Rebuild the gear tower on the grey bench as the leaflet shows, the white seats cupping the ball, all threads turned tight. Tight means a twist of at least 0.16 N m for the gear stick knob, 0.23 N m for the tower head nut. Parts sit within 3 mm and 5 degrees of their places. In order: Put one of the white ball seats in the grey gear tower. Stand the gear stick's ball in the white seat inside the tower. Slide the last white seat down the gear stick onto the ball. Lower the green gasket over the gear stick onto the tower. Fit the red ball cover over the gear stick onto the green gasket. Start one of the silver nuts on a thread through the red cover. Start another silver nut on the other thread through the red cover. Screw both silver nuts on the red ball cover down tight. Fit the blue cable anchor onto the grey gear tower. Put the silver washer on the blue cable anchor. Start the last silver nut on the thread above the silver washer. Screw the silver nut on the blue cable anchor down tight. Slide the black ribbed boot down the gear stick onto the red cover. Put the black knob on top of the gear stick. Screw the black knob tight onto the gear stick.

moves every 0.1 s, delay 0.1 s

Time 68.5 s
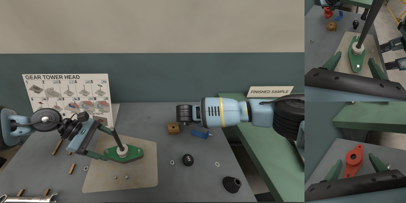C546 R571629347568561541551500414080e596560294 L462610294576565490487500401082e364547254 E500546

L475470525500478507460
L478470527499475508472
L481472527498474508500
L484478527498474507500
L488486527497474507500
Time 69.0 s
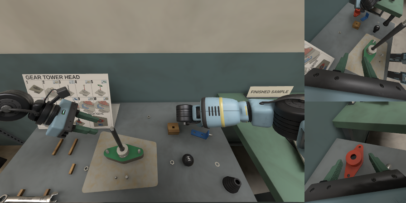C546 R571629347568561541551500414080e596560294 L448593308563575520531500405042e359541243 E500546

L493495527496474507500e507485517
L497503527495474507500
L502513527494473507500
L506522527494473506500
L510527526494473505500
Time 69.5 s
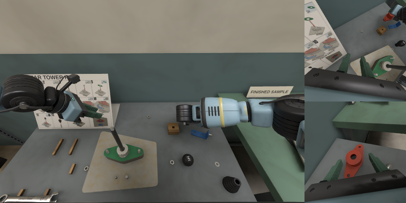C546 R571629347568561541551500414080e596560294 L445593322541583537568500427031e364534253 E500546

L511529524493474504500
L510526520494478503500
L508520516496483502500
L505513510497489502500
L503508505498493501500
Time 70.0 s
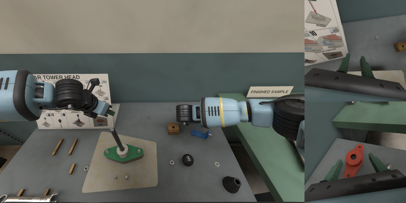C546 R571629347568561541551500414080e596560294 L450608334516590541593500463031e377534273 E500546

L502504502
hold
L500500500500500500500
hold
R500500501
R501502504
R502506507500500501500
